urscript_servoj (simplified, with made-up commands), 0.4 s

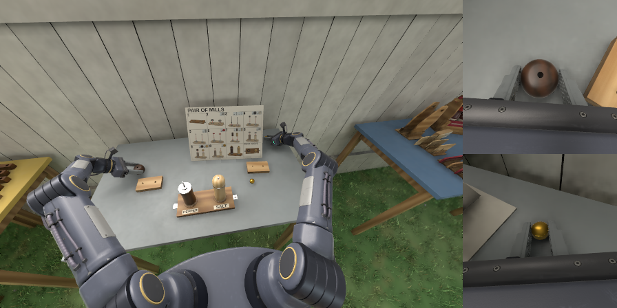R joints 29 76 9 31 42 43 86, 787 -369 17, 75 44 -50, 50 -87 0, 23. L joints 32 64 -7 41 36 72 71, 641 410 23, 36 -61 -71, -87 -50 0, 53. Torso joints 523. Base. Camera 53 -12 697, 67 -11 -73, -15 -99 0
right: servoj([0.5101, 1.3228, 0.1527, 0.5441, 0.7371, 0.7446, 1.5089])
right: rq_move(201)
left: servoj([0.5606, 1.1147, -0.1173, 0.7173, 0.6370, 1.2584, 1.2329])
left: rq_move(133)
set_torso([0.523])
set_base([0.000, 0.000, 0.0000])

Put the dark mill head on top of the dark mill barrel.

right: servoj([0.5094, 1.3242, 0.1519, 0.5422, 0.7363, 0.7447, 1.5099])
right: rq_move(255)
left: servoj([0.5558, 1.0987, -0.1177, 0.7247, 0.6354, 1.2646, 1.2401])
left: rq_move(156)
set_base([0.000, 0.000, -0.0004])
